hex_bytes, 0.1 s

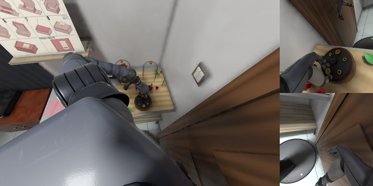R 183 729 -128, -34 90 -27, 60 43 68, 96, tips 15 -12 123, 21 106 124, 4 106 125, -13 107 122, -28 104 102. L 24 678 361, -1 100 0, -88 0 48, 26, tips 15 -27 124, 24 -68 125, 6 -68 125, -10 -40 66, -21 -39 60. Base. Head 51 60. Camera 1537, 0 87 50, 100 0 0

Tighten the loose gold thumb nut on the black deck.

8008008008008008000008008008008008008008008008008008008008008008008058038037FB7F6687B64800800800800800800800800800800800800800800800800800800800800
